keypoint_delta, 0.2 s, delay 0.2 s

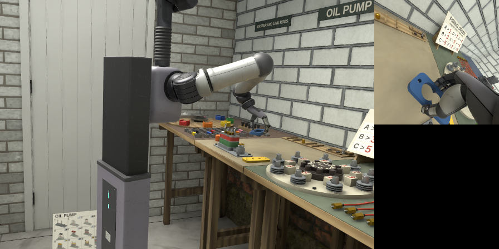R 345 245 1460, 4 100 8, 87 0 -50, 47, tips 12 10 105, 18 69 106, 3 69 105, -10 69 102. Base. Camera 1203, 1 16 99, 100 -6 0

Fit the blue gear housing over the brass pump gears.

R453479520498499478485499527t501527495i500485498m500491498r500497500
